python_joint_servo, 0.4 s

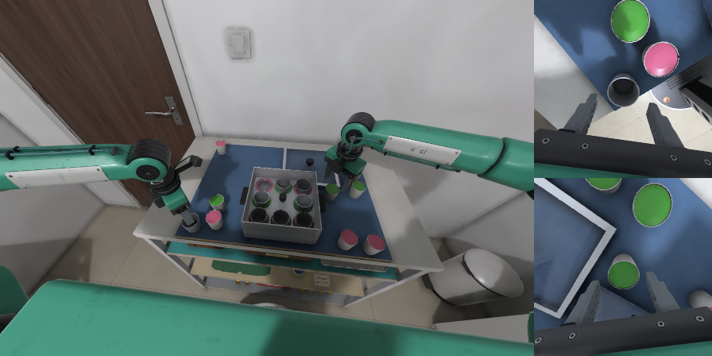R joints 91 42 -96 105 -90 85 -71, 567 -183 99, -1 0 -100, -71 -70 0, 62. L joints 104 69 -110 137 88 -81 22, 391 288 104, 1 0 -100, -71 -71 0, 67. Torso joints 657. Base. Camera 134 10 567, 67 7 -74, 11 -99 0
right.servo_j([1.594, 0.735, -1.675, 1.836, -1.573, 1.480, -1.246])
right.gripper.move(0.062)
left.servo_j([1.814, 1.207, -1.924, 2.395, 1.528, -1.418, 0.392])
left.gripper.move(0.067)
torso.move(0.657)
base.move(0.000, 0.000, 0.000)

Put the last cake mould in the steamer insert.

right.servo_j([1.594, 0.735, -1.675, 1.836, -1.573, 1.480, -1.245])
left.servo_j([1.804, 1.203, -1.928, 2.393, 1.518, -1.411, 0.394])
base.move(0.000, 0.000, 0.001)
